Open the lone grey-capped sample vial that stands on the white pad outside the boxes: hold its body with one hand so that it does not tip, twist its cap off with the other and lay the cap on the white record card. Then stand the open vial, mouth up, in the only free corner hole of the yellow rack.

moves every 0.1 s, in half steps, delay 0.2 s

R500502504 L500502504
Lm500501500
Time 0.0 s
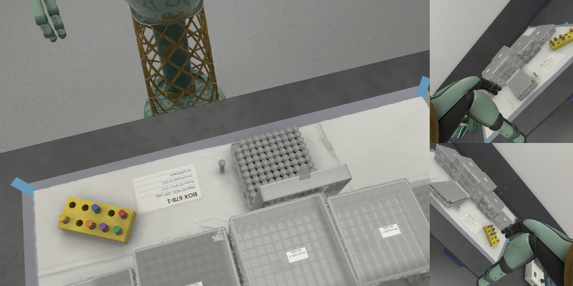C564 R438603356500600500526500403080t513490603i518589604m503590605e414600411 L519604376500600500474500597081t513510603i518411604m503411605e519601435

R501500503 Li498500500m500516499
L502502504i497500500m500537488
L502502504i496500500m501547468
Li497500500m502536463
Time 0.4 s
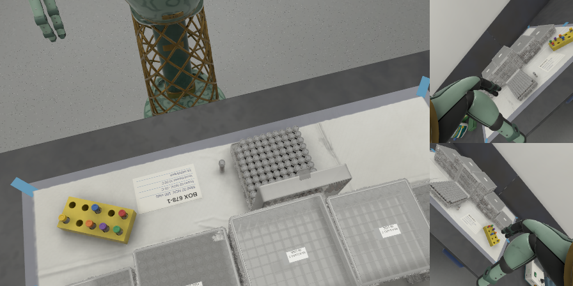C564 R438603356500600500526500403080t513490603i518589604m503590605e414600411 L519604376500600500474500597081t513510603i517411604m503420605e519601435

Lm501516473
Li499500500m501504488
Lm500502494
Lm500500496
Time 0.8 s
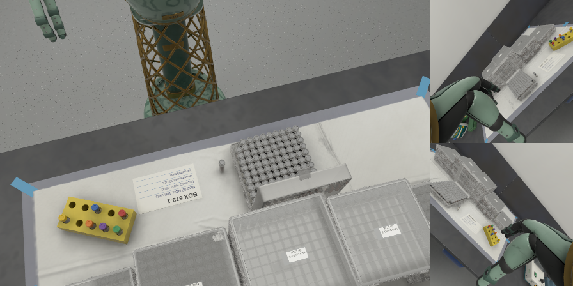C564 R438603356500600500526500403080t513490603i518589604m503590605e414600410 L519604376500600500474500597061t513510603i513411604m505463568e519601434

Rm500499500 Lm500500497
Ri498500500m500484499
Ri496500500m500463488
Ri496500500m501453468
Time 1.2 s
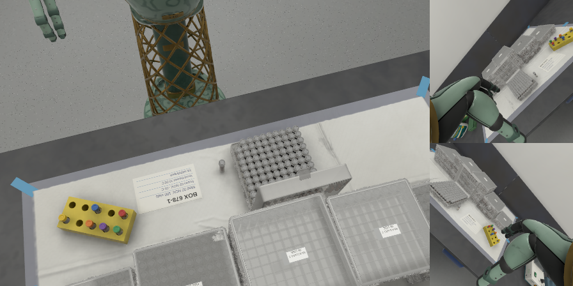C564 R438603356500600500526500403080t513490603i518589604m503589605e414600410 L519604376500600500474500597061t513511603i513411604m505463563e519601434

Ri497500500m502464463
Rm501484473
Rm501496488
Rm500498494
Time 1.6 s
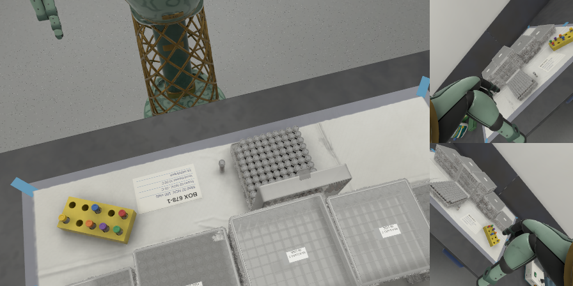C564 R438603356500600500526500403061t513490603i513589604m505538573e414600410 L519604376500600500474500597061t513511603i513411604m505463563e519601434

Rt500501500m500500496 Lt500499500i500501500
R510510499499504495500t500509501i500492501m500500497 L503510502497500505500t500491501i500509501
R522526490496510484500t500513501i500489501 L507522497495498513500t500488501i500511501
R537544480495516469500t500515501i500487501 L511538493490496524500t500485501i500515501
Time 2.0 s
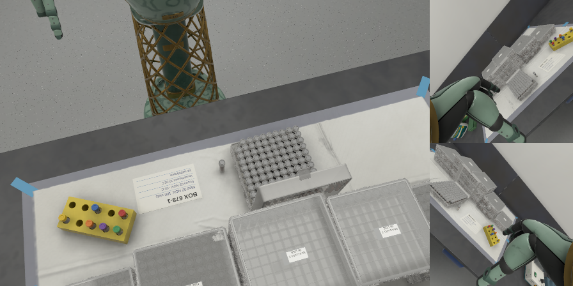C564 R439604356501600500526500403059t513490603i513588604m505537563e414600410 L519604376500600500474500597059t513510603i513412604m505463563e519601434

R550558472494520459500t500513500i500487500 L516550489488496532500t500487500i500513500
R558568469493524454500t500512500i500487500 L517558487487496537500t500487500i500513500
R559570468494526452500t500512500i500488500 L515560486486496538500t500488500i500511500
R559570468494524452500t500506500i500496500m500500499 L515558486486496538500t500491499i500508499m500500499
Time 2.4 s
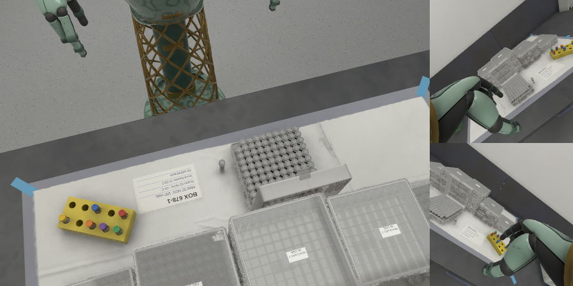C564 R448614351524597495512492401034t513507605i513572605m505537563e404603410 L521613373481598492471502596034t513493605i513430605m505463563e535604440

R559570468492524451500t501515498i501487498m500500498e489520479 L515558486487496537500t500499500i500503500m500500499
R559570468492526451500t500502500i500498500m501500500 L514560488487494537500t500498500m501500500
R558570465492526451500t500507499i500491499m500500499 L513560487487494537500t501491498i501511498m500500499
R559572468493524454500t499496501i499503501m500500501e537510466 L513558487487496537500t500498500i499500500m500500501
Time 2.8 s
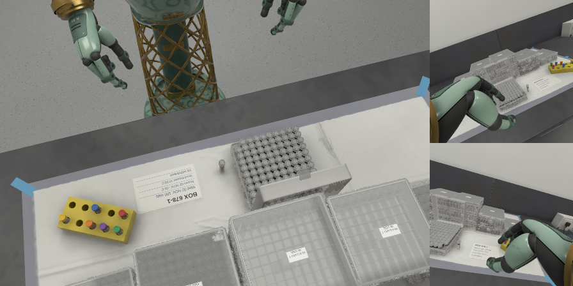C564 R462629343555582483489487401015t513520604i514559605m505537561e397607408 L524626369454587482467503594021t513484604i513438605m505463562e551614445

R557572471494522455500e535534442 L514558485486496536500t500491498i500509498m500500499
R560572470494522455500e535562423 L514558485486494536500t499504501i499494501m500500501
R561570469494524452500t500498500e540592414 L511558486487494537500
R559570468493522454500i500501500e542618418 L509560485487496537500i500494501
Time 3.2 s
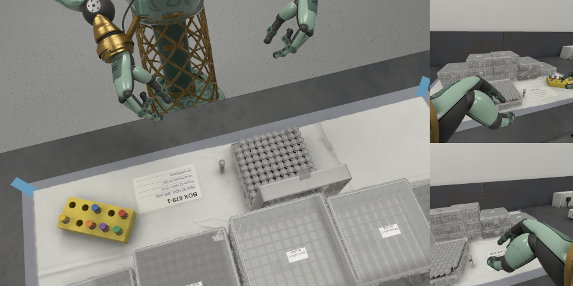C564 R476644335574559469468491406017t513518605i513560605m505537562e403610401 L526638365433568471463503593012t513478603i513444604m505463562e561626450

R553576469492518463500e544640431 L509560485486496536500
R540576475496514476500e544632454 L508552486488496532500
R527566481e538588479 L506542490489496526500
R517544491501502498500 L503526495492496516500
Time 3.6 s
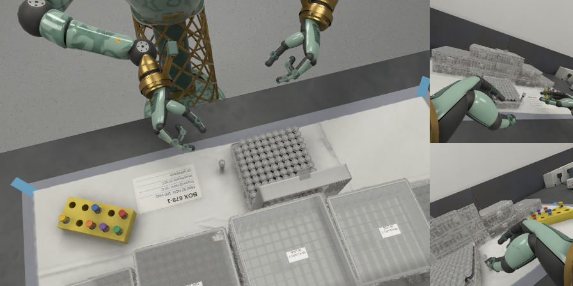C564 R490659327583534455452499412019t512517605i513561606m505537562e412634385 L529651360418544463459501591019t512483604i513438605m505463563e565638453

R504518500503500499500
hold
L493498503
R497500501
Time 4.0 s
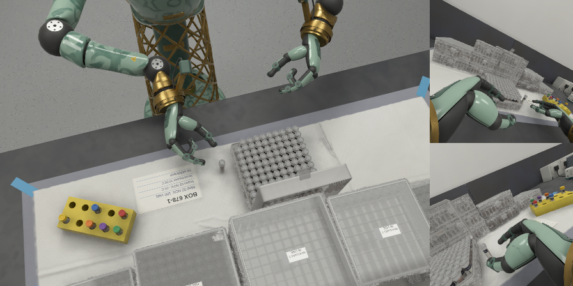C564 R493667325582532453450501413019t512517605i513562606m505537562e417645382 L530655359415534459457500590020t512483604i513438605m505463563e566643453

hold
hold
hold
L492498505
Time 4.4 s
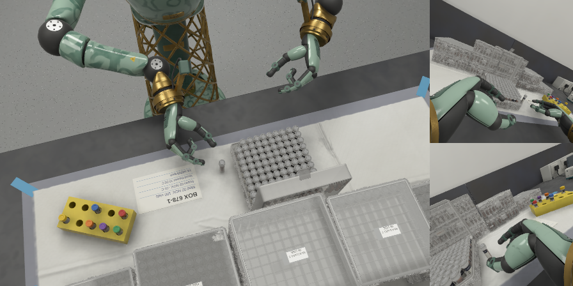C564 R493667325582532454451501413019t512517605i513562606m505537562e417645382 L530655359415534460457500590020t512483604i513438605m505463563e566643453

hold
hold
R497500501500498500500
R497500498499492502500
R495502492499484502500e489492503
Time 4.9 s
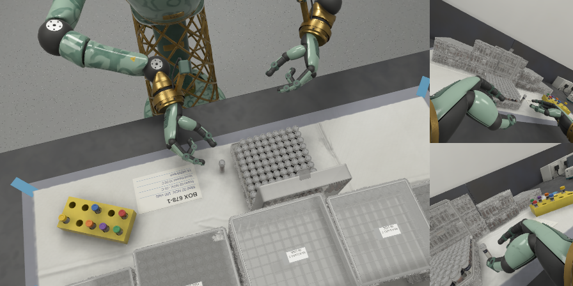C564 R493667325582532454451501413019t512517605i513562606m505537562e417645382 L529655359415534460457500590020t512483604i513438605m505463563e566643453

R492502486498474503500e486500501 L495498504
R491502483500468504500e480506502
R496504484501466503500e491512499
R500504484500466500500e501516498
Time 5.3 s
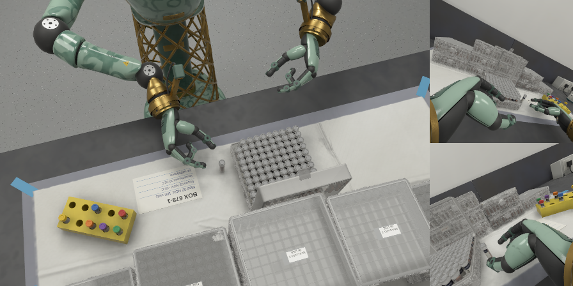C564 R493667323587534464462499408019t512517605i513562605m505537562e414645382 L530655359415534460457500590020t512483604i513438605m505463563e566643453

R507506485500466496500e513512498
R511508490500468493500e525508497
R513508494499474495500
R514506497499482495500
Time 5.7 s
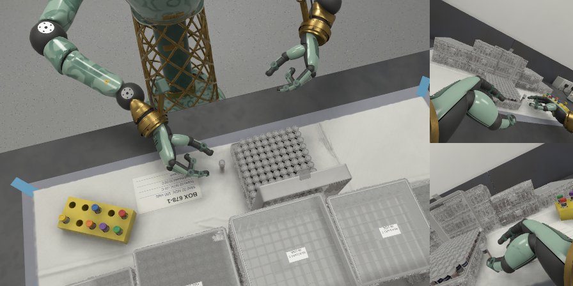C564 R494669320593534487486500401019t512517605i513562605m505537562e413647382 L529655359415534460457500590020t512483604i513438605m505463563e566643453

R515504502
R514506504499498497500
R511504504
R507504504500500500500
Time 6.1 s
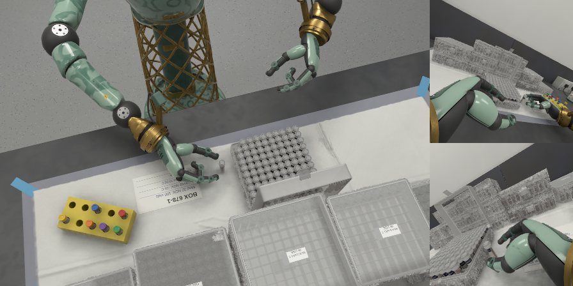C564 R498670319595530500501499400019t512517605i513562605m505537562e419648382 L530655359415534460457500590020t512483604i513438605m505463563e566643453

R504502505
hold
hold
hold
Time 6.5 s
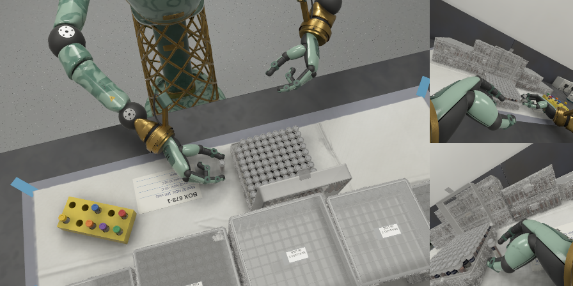C564 R500671319595530501501499400019t512517605i513562605m505537562e421649382 L529655359415534460457500590020t512483604i513438605m505463563e566643453

hold
hold
R493500508
R492500509
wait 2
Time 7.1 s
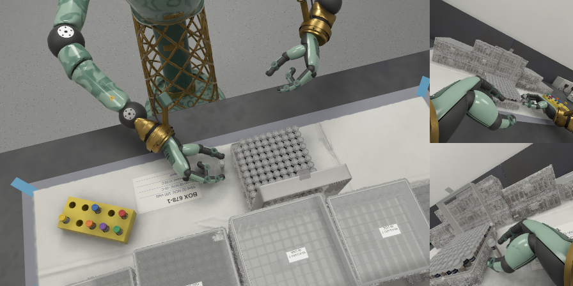C564 R500671319595530500501499400019t512517605i513562606m505537562e420649382 L529655359415534460457500590020t512483604i513438605m505463563e566643453

hold
R501498503502500501500t500502500i500498500
R502496501t501510498i501490498m500500499
Rt500504500i500496500m500500501
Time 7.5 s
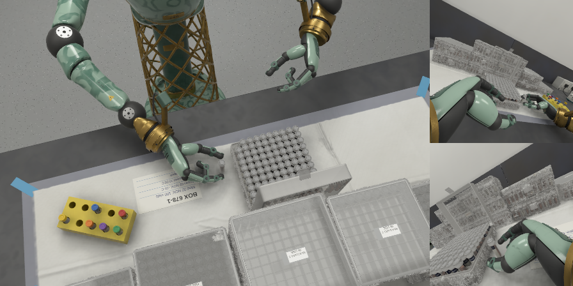C564 R500671319595530501501499400019t512517605i513562606m505537562e420649382 L529655359415534460457500590020t512483604i513438605m505463563e566643453

Rt501508498i501492498m500500499
Rt501518494i502483494m500500498
Rt500503499i500496499m500500499
Rt501509498i501492498m500500499
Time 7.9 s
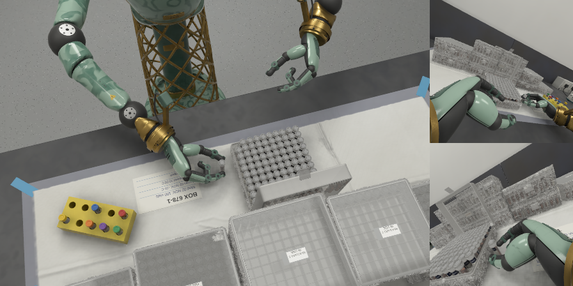C564 R500670319595530501501500400007t513525603i514553604m505537562e421648382 L530655359415534460457500590020t512483604i513438605m505463563e566643453

Rt500503500i500497500m500500497
Rt500503500 Lt501495500i500504500
Rt500503499i500496499
Rt500505499m500500497 Lt500495500i500504500
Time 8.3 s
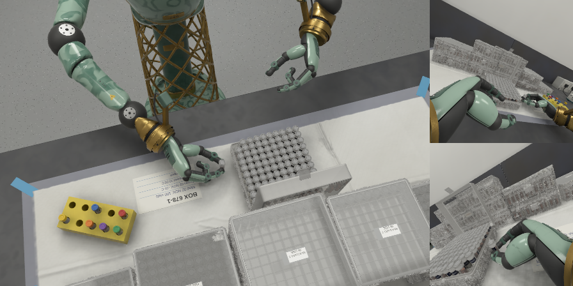C564 R500670319595530501501500400000t513530603i514549604m505537559e421648382 L529655359415534460457500590020t512483604i513439605m505463563e566643453

Ri501495499
Lt500493499i500506499m500500498
Rm500500498 Lt500499500i500501500m500500499
Ri500494498m500500498 Lt500495499i500505499m500500499
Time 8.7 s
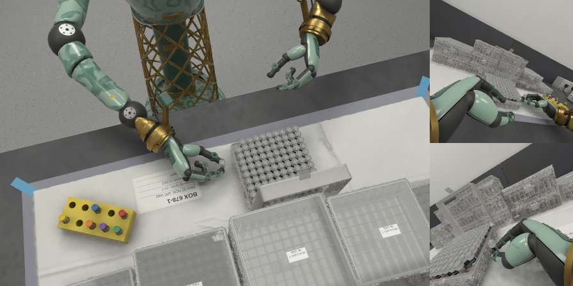C564 R500670319595530501501500400000t513530603i514548604m505537556e421648382 L529655359415534460457500590012t513478604i513443605m505463563e566643453

Rt500506498m500500498 Lt500503500i500499500m500500501
Ri501494498m500501498
hold
hold
hold
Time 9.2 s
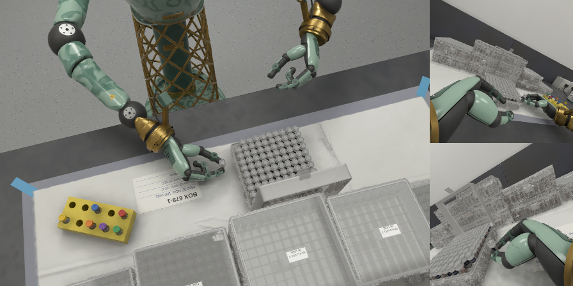C564 R500670319595530501501500400000t513530603i514548604m506537553e421648382 L529655359415534460457500590010t513477604i513445605m505464562e566643453

R492488509 L486500496499498502500t500503500i500496500
R488476516500498500500 L476504490498496503500
R484478527500490500500 L463504485497494505500
R482486538500480500500 L452506483498492508500
R484496542500474500500e496472502 L448506483498492508500
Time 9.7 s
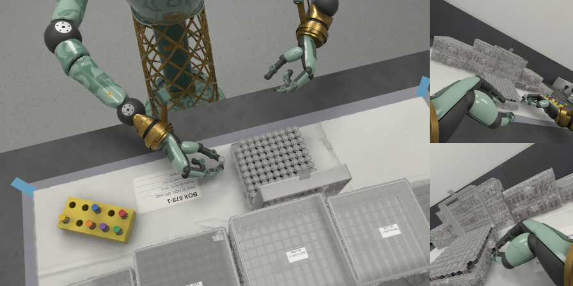C564 R499668320595531501501500400000t513530603i514548604m506538553e419645382 L527655358415533458456500590014t513479604i513442605m505463562e566642452

R490502540500468500500 L453506486496490507500
R495500539500466500500 L458508484496488507500
R497502540500466500500 L460508481497490505500
R497502540500466500500 L460512481497492505500
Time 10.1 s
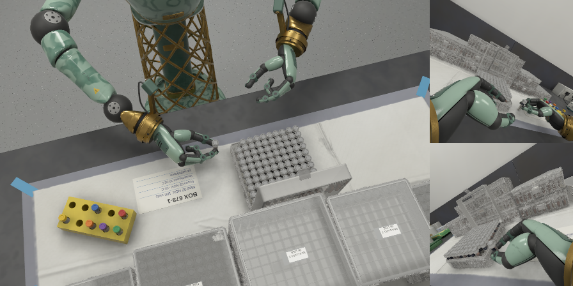C564 R497666328593531519520500402000t513530603i514548604m506538553e416639383 L517657353416526453451500587016t513480604i513441605m505463562e559627443

R496506537500468500500e529504499 L460514481497492505500
R498514531500476500500e527510498 L462518482498494503500
R497520524500484500500 L464520483
R496518514500490500500 L470520487
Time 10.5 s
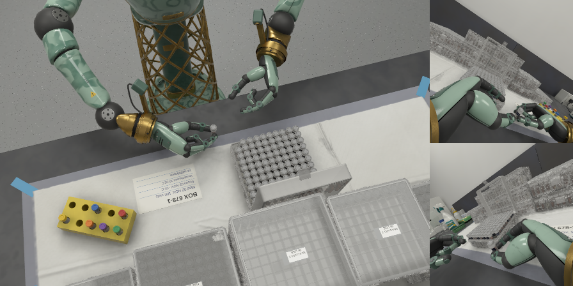C564 R496667337585531543546500411000t513530603i514548604m506538553e420638383 L508659347419521446444500583016t513480604i513441605m505463562e548621431

R498510508 L476516490
R500504504500500500500 L480512490
R500502504 L480510490
R499502506 L480508490
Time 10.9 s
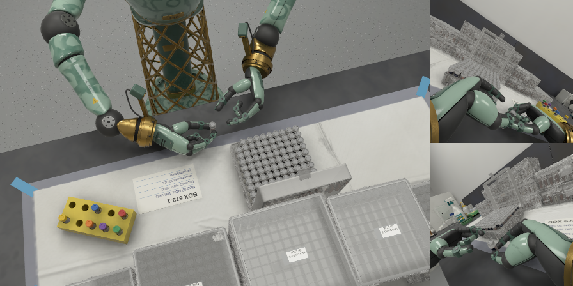C564 R495671339582531548551500414000t513530603i514548604m506538553e421640382 L503663344419521445444500583016t513480604i513441605m505463562e544622426

R499502506 L480508490
R500502504 L485506493
L490504497
L496500500
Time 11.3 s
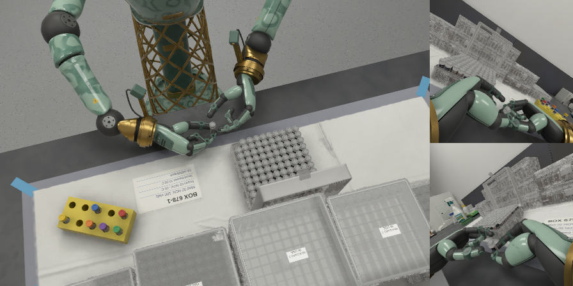C564 R495671339582531548551500414000t513530603i514548604m506538553e421640382 L499665341419521445444500583016t513480604i513441605m505463562e540623422

hold
R499502506
hold
hold
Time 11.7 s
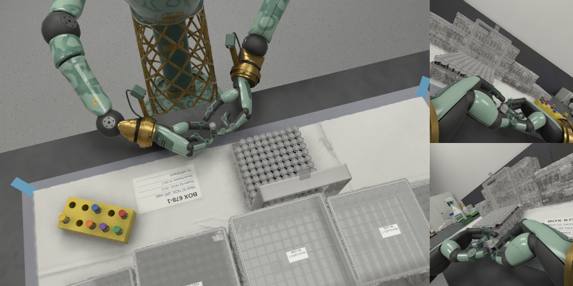C564 R496671339582531548551500414000t513530603i514548604m506538553e421641382 L497666340419521445444500583016t513480604i513441605m505463562e539624421

hold
L501500503
L503500502
hold
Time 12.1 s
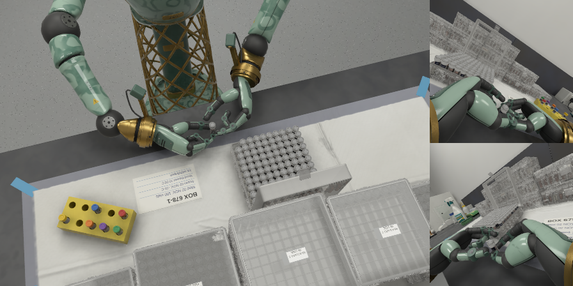C564 R495671339582531548551500414000t514530603i514548604m506538553e421641382 L497666340419521445444500583016t513480604i513441605m505463562e539624421

hold
hold
hold
R501504505
hold
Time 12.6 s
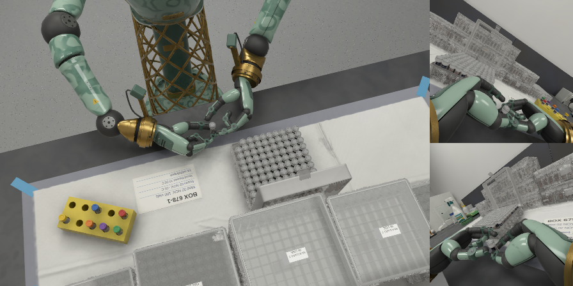C564 R495671339582531548551500414000t514530603i514548604m506538553e421641382 L498666340419521445444500583016t513480604i513441605m505463562e539624421

R499504506
hold
hold
R501502505
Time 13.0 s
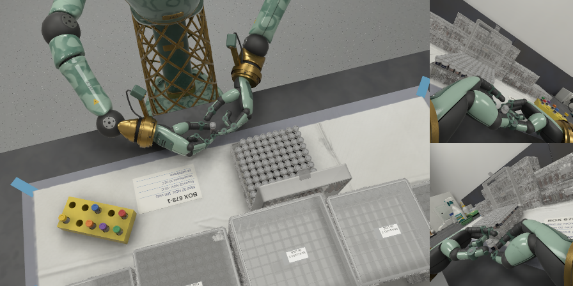C564 R495671339582531548551500414000t514530603i514548604m506538553e421641382 L498666340419521445444500583016t513480604i513441605m505463562e539624421

hold
hold
Rt500502500i500499500
Rt500502500i500498500
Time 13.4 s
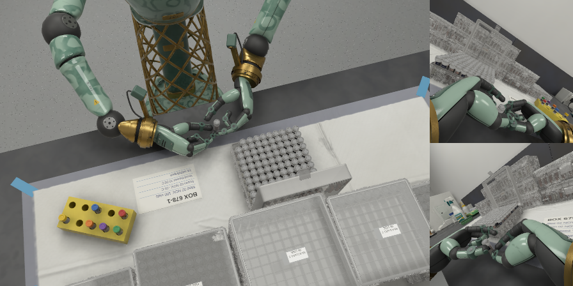C564 R496672339582531548551500414000t513533602i514544603m506538553e421641382 L498666340419521445444500583016t513480604i513441605m505463562e539624421

Rt499498503i499503503m500499510
Ri499502502
Rt500501501i500499501
Rt500504500i501495500
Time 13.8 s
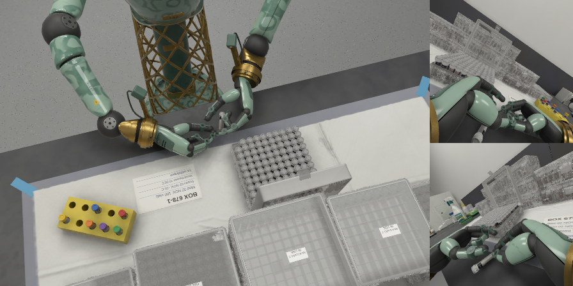C564 R496672339582531548551500414000t513533603i514545604m506537555e421641382 L498666340419521445444500583016t513480604i513441605m505463562e539624421

Rt500504499i500497499
Rt501507497i501493497m500500498
Rt501510496i502490496m500500497
Rt501508498i501492498 L500498504
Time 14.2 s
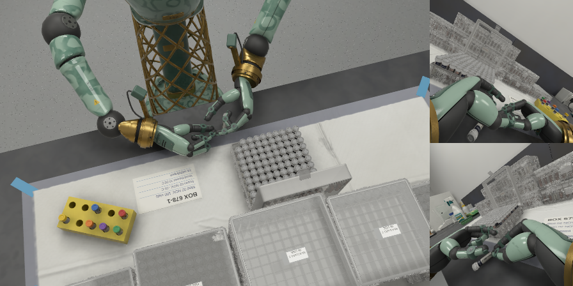C564 R496672339582531548551500414000t513534605i514544606m506537563e421641382 L498666340419521445444500583016t513480604i513441605m505463562e539624421

Rt500502499i500498499m500500499 L512492512
Rt500491500i499509500m500500501 L527484521
Rt500483500i499519501m500500503 L545476529
R500498507t500483500i499518500 L558472535
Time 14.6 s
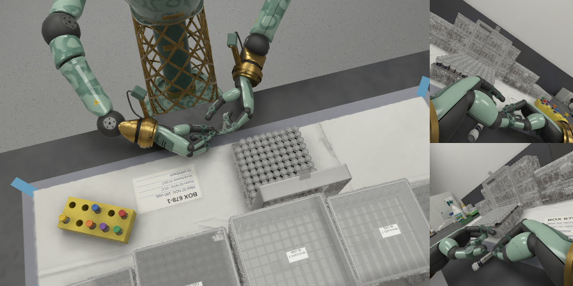C564 R496672339582531548551500414000t513535604i514543605m506537560e421641382 L499665341419521445444500583016t513480604i513441605m505463562e540623422

R497482505 L565472536
R495466504496498502500 L565474536e554514558
R499466506484492511500i500501500 L565474536
R503472511472484520500 L565474536
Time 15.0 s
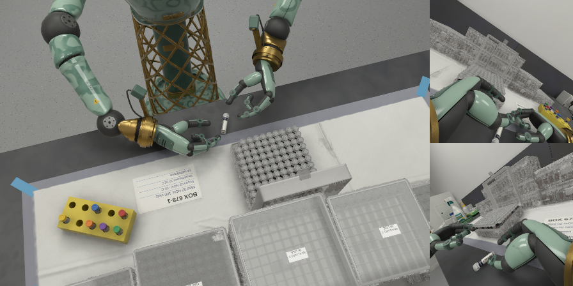C564 R496670339582531548551500414017t512519604i513561605m506537563e421640382 L511660348419521445444500583016t513480604i513441605m505463562e549621433

R505478515465480523500e536476510 L554480530
R506482517462480524500e540474510 L538484523
R506482517461478526500e539478512 L520490514
R506482517461478526500e538480514
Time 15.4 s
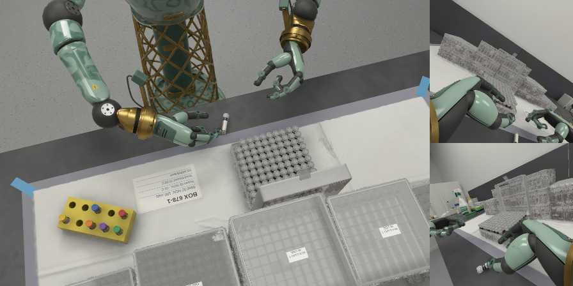C564 R496664340572550549560492420020t512517604i513562605m506537563e425633384 L525655355419521445444500583016t513480604i513441605m505463562e560626447

R506486517460478525500e536482514 L495498501
R508488519460478525500
R509492520461480526500
R508494521462480524500
